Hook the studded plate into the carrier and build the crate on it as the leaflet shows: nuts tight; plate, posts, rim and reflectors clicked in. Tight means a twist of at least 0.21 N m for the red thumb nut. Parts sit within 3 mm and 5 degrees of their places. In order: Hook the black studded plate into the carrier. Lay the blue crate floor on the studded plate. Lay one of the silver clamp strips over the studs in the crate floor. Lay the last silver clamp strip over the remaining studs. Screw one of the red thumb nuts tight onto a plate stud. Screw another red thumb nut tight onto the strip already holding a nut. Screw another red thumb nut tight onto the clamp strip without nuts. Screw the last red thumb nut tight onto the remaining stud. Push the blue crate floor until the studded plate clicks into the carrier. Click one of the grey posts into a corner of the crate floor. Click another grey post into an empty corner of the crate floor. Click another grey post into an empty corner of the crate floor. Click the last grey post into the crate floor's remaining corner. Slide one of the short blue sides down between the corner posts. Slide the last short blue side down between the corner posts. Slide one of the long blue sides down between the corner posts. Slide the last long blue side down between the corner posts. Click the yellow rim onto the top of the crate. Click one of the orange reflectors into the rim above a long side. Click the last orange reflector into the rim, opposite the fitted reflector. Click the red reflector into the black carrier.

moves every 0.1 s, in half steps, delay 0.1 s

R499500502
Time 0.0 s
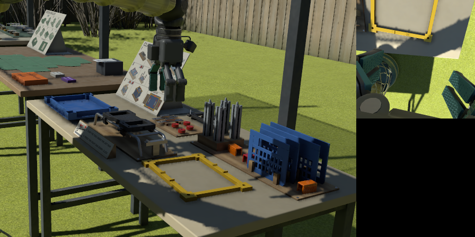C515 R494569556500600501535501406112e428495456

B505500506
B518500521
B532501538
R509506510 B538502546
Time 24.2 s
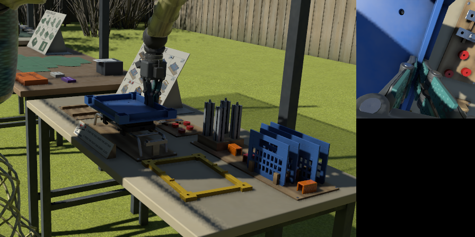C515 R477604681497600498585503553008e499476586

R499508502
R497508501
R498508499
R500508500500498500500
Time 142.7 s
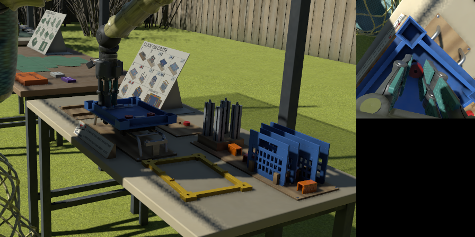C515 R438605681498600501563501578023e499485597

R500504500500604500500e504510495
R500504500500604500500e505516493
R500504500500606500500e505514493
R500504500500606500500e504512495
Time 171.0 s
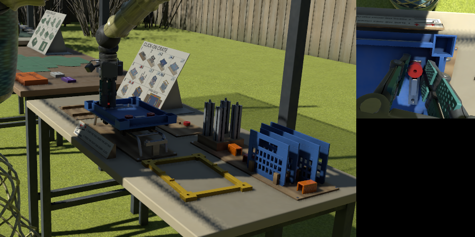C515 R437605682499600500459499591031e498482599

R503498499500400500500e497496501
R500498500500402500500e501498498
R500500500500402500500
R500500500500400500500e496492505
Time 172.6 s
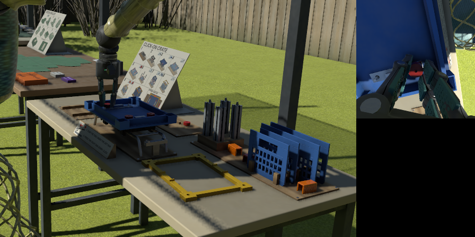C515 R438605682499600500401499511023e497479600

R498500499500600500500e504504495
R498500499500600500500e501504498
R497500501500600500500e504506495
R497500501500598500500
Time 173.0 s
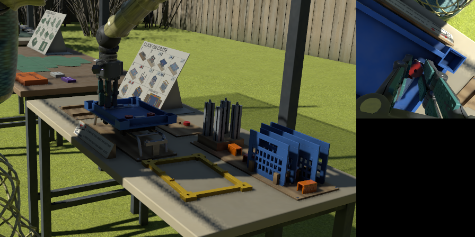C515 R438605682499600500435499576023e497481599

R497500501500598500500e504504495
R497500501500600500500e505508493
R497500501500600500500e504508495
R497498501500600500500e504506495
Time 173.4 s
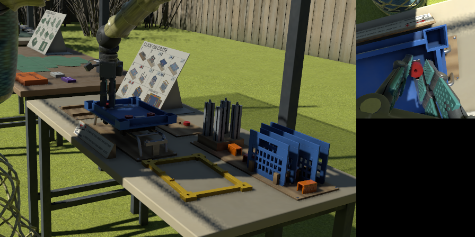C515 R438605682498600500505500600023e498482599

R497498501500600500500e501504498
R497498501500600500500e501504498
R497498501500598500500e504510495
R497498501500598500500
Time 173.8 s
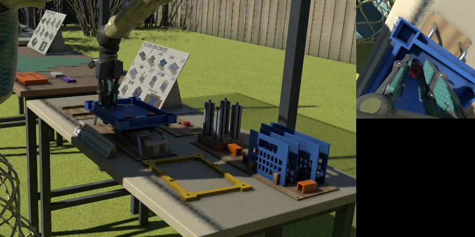C515 R438605681498600500572501569023e498484598

R497498501500600500500e501504498
R497498501500600500500e501508496
R497498501500598500500e505510493
R497498501500600500500
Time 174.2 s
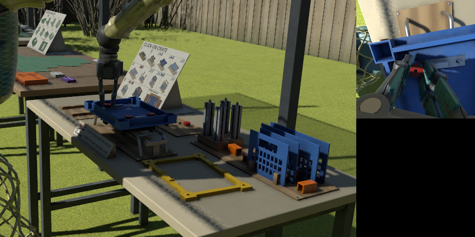C515 R438605681498600500600502501023e499485597

R497498501500600500500e504508495
R497498501500600500500
R497498501500600500500e501510498
R497498501500598500500e501512496
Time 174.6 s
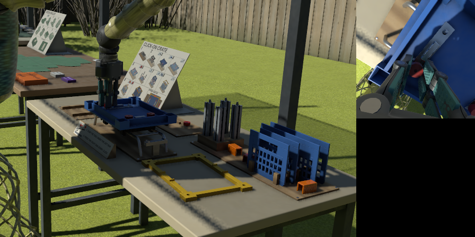C515 R438605681498600501573502432023e500487596

R497498501500598500500e505512493
R497498501500600500500
R497498501500602500500e505510493
R497498501502590501500
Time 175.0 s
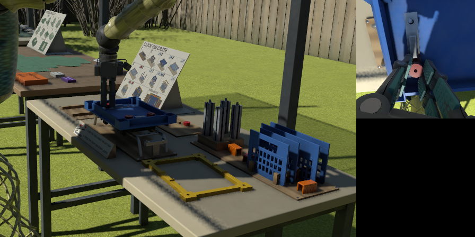C515 R438605681499600500507501400023e500488596

R500500500500474500500e499494502
hold
hold
hold
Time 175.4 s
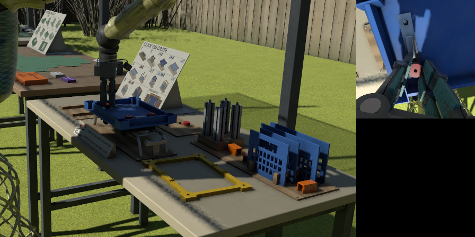C515 R438605681499600501508501400023e500489595

hold
R498500499500532500500
R498500499500560500500e501506498
R497500501500546500500
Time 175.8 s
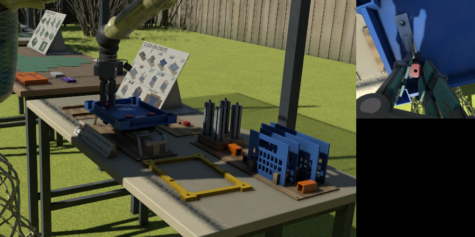C515 R438605681499600501493501400023e500488595

hold
hold
hold
R500500500499504502510
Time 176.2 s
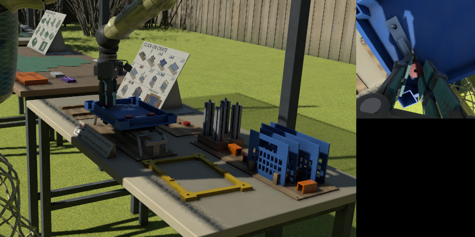C515 R438605681499600501481500402023e500489595

R500500500499504502508
hold
hold
R503484503500494500500
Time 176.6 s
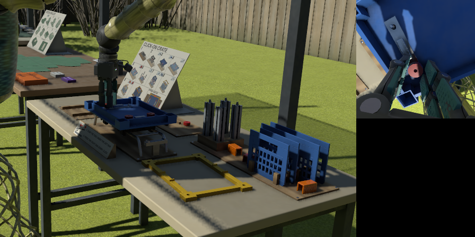C515 R438605681498600500480500402031e500489595

R511458506500484500500
R522450510500474500507e497470486
R534460517500468500500e498482487
R548478521498466499500e502494488
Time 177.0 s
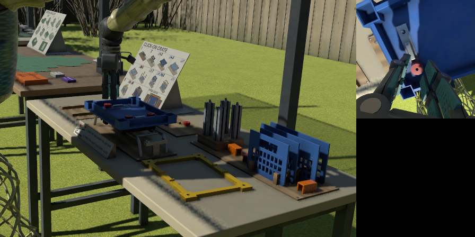C515 R441597683498600500494500400035e500484593

R554488526498464499500e503498491
R556494528500464500500e501504496
R561498530501464498500e501504498
R568500531501464498500e503512499
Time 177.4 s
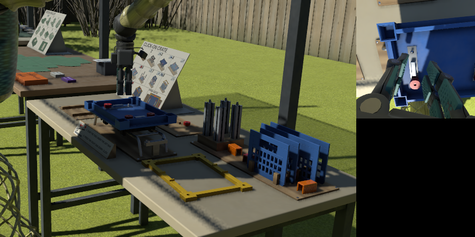C515 R453595689498600500521500402038e500484591

R570502531498464499500e502512501
R568504531498464499500e502518505
R567506532501464498500e502518507
R567508532501466498500e501516509
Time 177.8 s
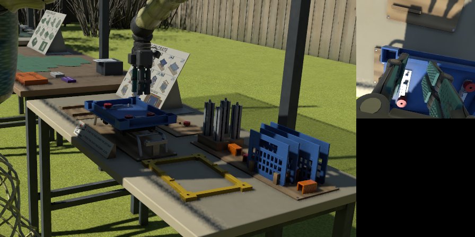C515 R469596696499600499547500412038e501487591

R566514530500466500500e500520511
R566516530500464500500e500522511
R565518532501464498500e500528519
R565520532501464498500e500532519
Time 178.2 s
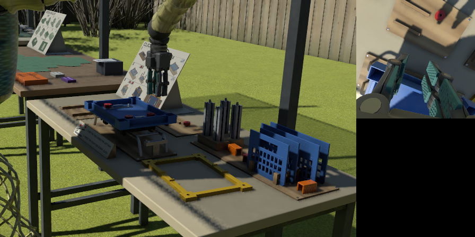C515 R483599703499600499569500428038e501492594

R565524532501464498500e498532523
R563528531501464498500e497532520
R560528528501464498500e496532522
R556528527501464498500e496534524
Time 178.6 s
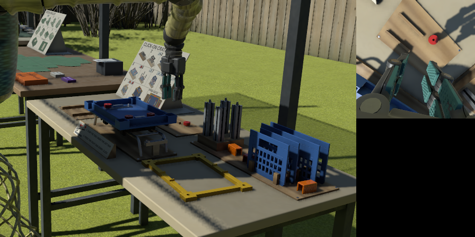C515 R497605710499600499586500449038e501499599

R549528524501464498500
R543538522501464498500
R542548519501464498500
R531558515501470498500
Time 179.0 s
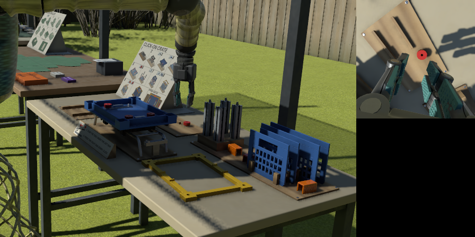C515 R508612715500600500597500474038e499506604

R516566508501480498500e494552517
R503554503501488498500
R497526501
hold
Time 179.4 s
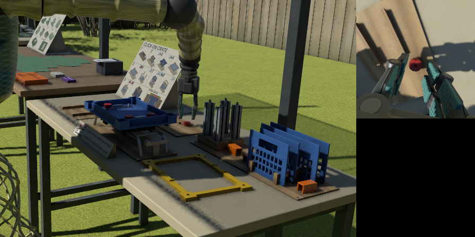C515 R512624717500600500599500488038e498516608

R498500499
hold
R500500500
R500502500
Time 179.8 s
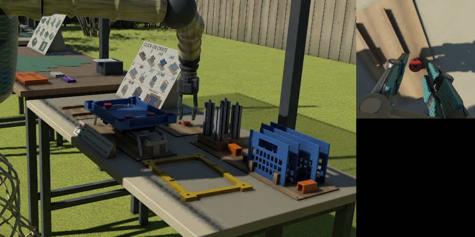C515 R512625717501600500599499488038e498516608

R498514499499502502500
R498526499
R500526500
R500518500
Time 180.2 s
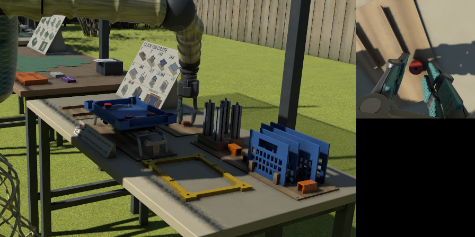C515 R511628717500600500599500487038e497518609

R500508500
hold
hold
R500502500500500500476
hold
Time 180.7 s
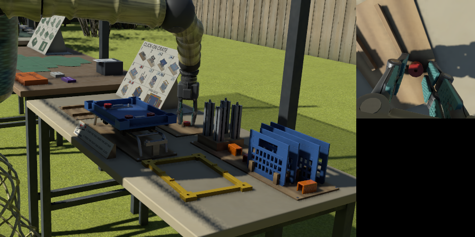C515 R511630717500600500599500487038e497519609

hold
R500502500
hold
hold
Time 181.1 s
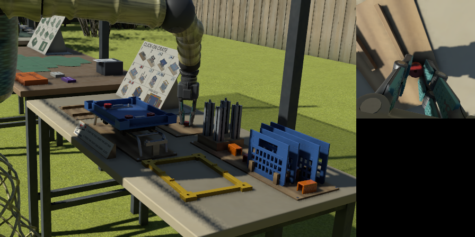C515 R511630717500600500599500487023e497519609

R489472496500488500500e506484489
R476446489500476500500e511464474
R471444487500470500500e511464476
R469462487497468501500e507476481
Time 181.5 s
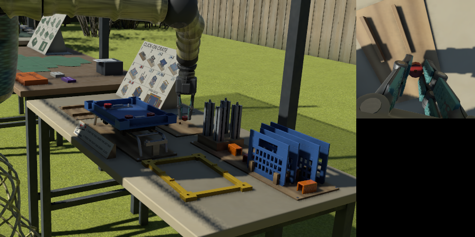C515 R508623716500600501600500499023e498515607

R469472487497466501500
R464474487497464501500
R461468484499464502500
R457468483499466502500e506478477
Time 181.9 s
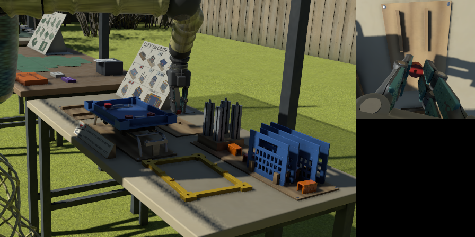C515 R501616713500600500597500525023e500509603

R455470482500466500500e506480477
R455470482498464499500e504478482
R454468481497464501500e504478484
R452470481499466502500e504480484
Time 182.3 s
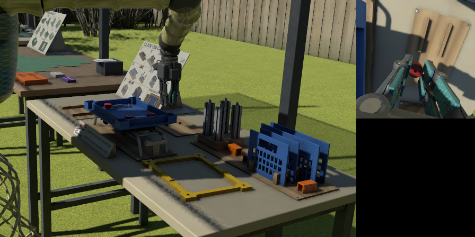C515 R491609708501600500586500551023e501504598

R455470482499466502500e503480486
R457472483499466502500e501482490
R457474483499466502500e501478485
R455476482497464501500e501480485
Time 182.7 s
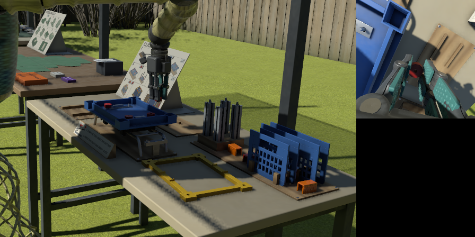C515 R482602704500600500570500571023e502499594

R452474481498464499500e501484492
R446476479500466500500e501484492
R444478478499466502500e500480487
R444482478497466501500e500488494
